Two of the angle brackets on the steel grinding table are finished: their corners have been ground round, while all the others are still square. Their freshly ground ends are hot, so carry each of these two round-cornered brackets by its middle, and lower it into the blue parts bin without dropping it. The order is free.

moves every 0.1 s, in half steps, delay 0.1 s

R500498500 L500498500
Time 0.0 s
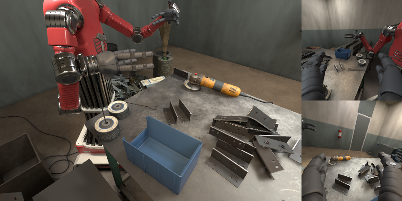C537 R490557390589507545546477414126t518426647i518574647m482574647r482426647e403615402 L519553518471507404404504529126t518574647i518426647m482426647r482574647e468593589

R508492491502502501500t500504500i500496500m500496500r500504500
R518484478506508505500t500507500i500493500m500493500r500507500
R531472458510514510500t500510500i500490500m500490500r500510500
R544462438513518516500t500510500i500490500m500490500r500510500
R552454426516522518500t500509500i500490500m500490500r500510500
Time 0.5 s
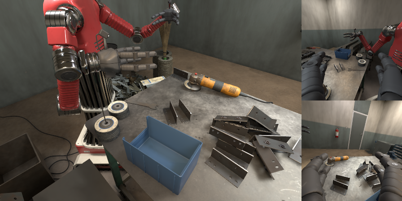C537 R495553384591510540541483410113t518435647i518565647m482565647r482435647e405613398 L519553518472507404404504529126t518574647i518426647m482426647r482574647e468593590

R554452420518526519500t500507500i500490500m500490500r500511500
R554452420518526519500t500505500i500489500m500489500r500511500
R554454420519528518500t500505500i500489500m500489500r500511500e532434441
R554456426519528518500t500506500i500489500m500489500r500511500e531432445
R557458433519528521500t500507500i500489500m500489500r500511500e528428446
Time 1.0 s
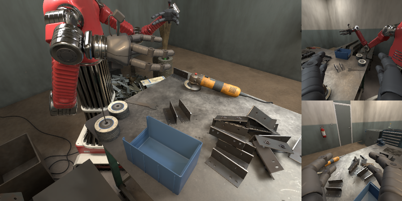C537 R509542362595521522521504402087t518446647i518549647m482549647r482451647e412597380 L519553518472507404404504529126t518574647i518426647m482426647r482574647e468593590

R560468451519528521500t500508500i500489500m500489500r500511500
R567478471519528521500t500509500i500489500m500489500r500511500
R564498497518526519500t500509500i500488500m500488500r500512500
R556518519518528519500t500509500i500488500m500488500r500512500
R545540536519528518500t500509500i500488500m500488500r500512500
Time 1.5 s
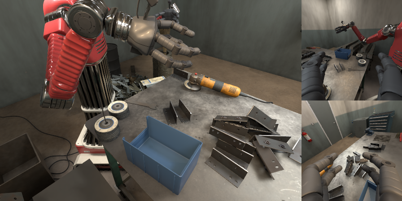C537 R526539355592538502492524403055t518460647i518531647m482531647r482469647e419577368 L519553518472507404404504529126t518574647i518426647m482426647r482574647e469593590

R533552545519526518500t500509500i500494500m500494500r500506500e516502505
R526562551519526521500t500510500i500494500m500494500r500506500e518508509
R517566555519526521500t500511500i500496500m500496500e520508511
R510550542514520514500
R504524521508510506500t500508498i500487496m500487496r500513496
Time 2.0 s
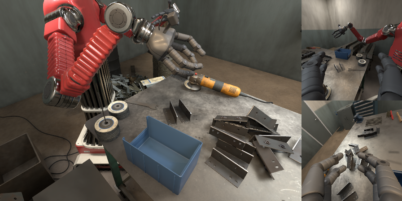C537 R532553366585552490468535412032t518474647i518522647m482522647r482478647e422578369 L519553518472507404404504529126t518574647i518426647m482426647r482574647e468593590

Rt500502500i500499500m500499500r500501500
Rt500503499i500497499m500497499r500503499
Rt500501500i500505501m500505501r500495501
hold
hold
hold
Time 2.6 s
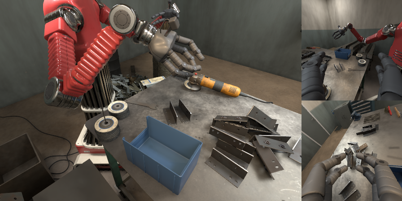C537 R532555367584554489465536413024t518479646i518520646m482520646r482480646e423579370 L519553518471507404404504529126t518574647i518426647m482426647r482574647e468593590

R500496500
hold
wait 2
R502498501
R502500504502500501500
R505502509
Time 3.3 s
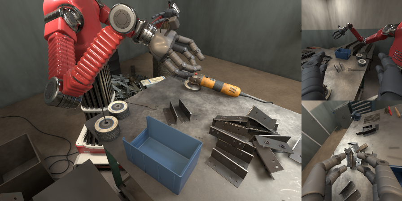C537 R532555367584554489465536413025t518479646i518520646m482520646r482480646e424579370 L519553518471507404404504529126t518574647i518426647m482426647r482574647e468593590

R510504516504498501500
R514506524506498502500e508494499
R516510531507500503500e510490498
R517512537509500505500e511490499
R519514543511500506500e514492501
